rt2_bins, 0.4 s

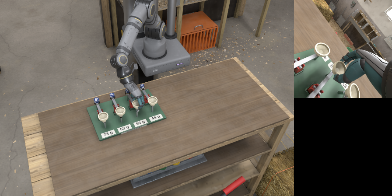R 492 -269 119, 1 2 -100, 97 24 1, 38, tips 12 14 104, 21 65 105, 5 65 105. Base. Camera 1426 -585 1160, -65 25 -72, 37 93 -1

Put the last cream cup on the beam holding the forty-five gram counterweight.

0 128 127 120 128 128 128 180 129 129 128 128 128 128 128 128 128 128 128 128
